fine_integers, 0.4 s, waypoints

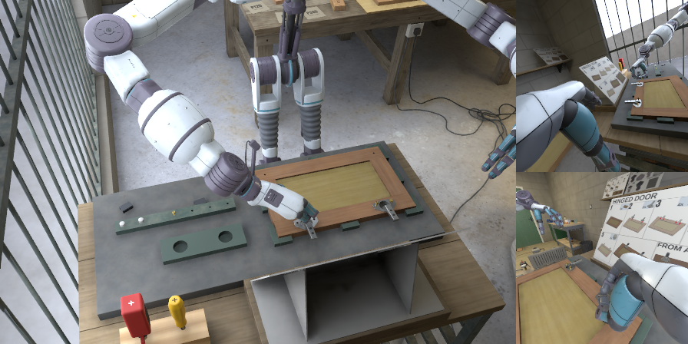R 661 -195 91, -24 54 -81, 85 52 10, 0, tips 24 45 134, 28 68 135, 9 54 85. L 712 318 190, -4 -42 -91, -55 76 -33, 119, tips 21 14 152, 30 -130 154, 6 -130 154. Base. Camera 1407 -521 1078, -67 18 -72, 26 96 0
66122,-19495,9093,-12271,-22905,-5163,0,2406,4476,13354,2799,6797,13535,853,5414,8521,71217,31793,19046,8316,-27955,6005,11900,2139,1353,15193,2989,-12960,15360,579,-13012,15448,0,0,0

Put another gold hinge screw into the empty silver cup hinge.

67017,-16679,8656,-13724,-20191,-5239,0,2417,4697,13275,2751,6564,13377,854,5414,8533,71228,31801,19100,8316,-27960,6017,11900,2134,1349,15194,2995,-12956,15361,580,-13007,15449,1,-12,1
